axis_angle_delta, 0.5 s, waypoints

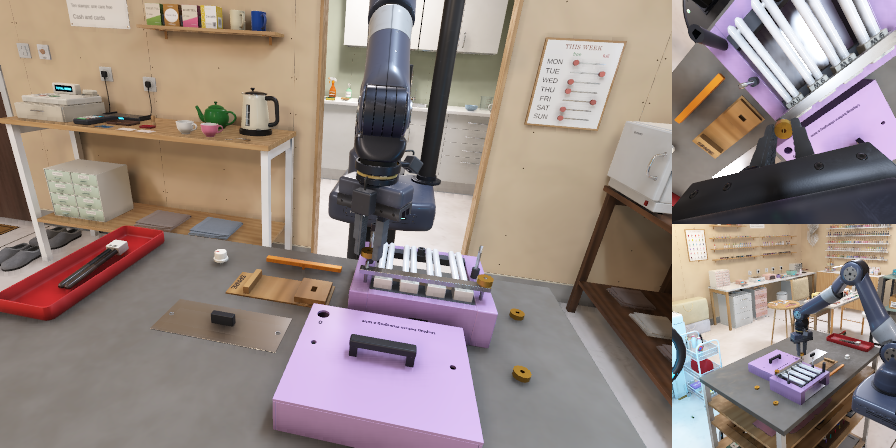R 523 43 1006, -1 0 -100, 38 93 -1, 23. Base. Camera 1094 84 1290, -91 -16 -39, -20 98 6

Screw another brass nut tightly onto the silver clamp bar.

position: 0.0 0.0 -0.6; gripper: 1.9
